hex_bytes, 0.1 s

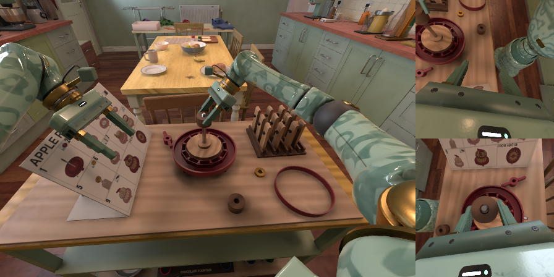R -13 347 505, -61 76 -20, -31 0 95, 52. L -208 279 303, 63 76 -13, -20 0 -98, 71. Base. Head -34 41. Camera 560, 0 66 75, 100 0 0

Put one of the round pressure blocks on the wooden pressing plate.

7697FD8BB8008008009BE8008008008008008005BA800800800800800
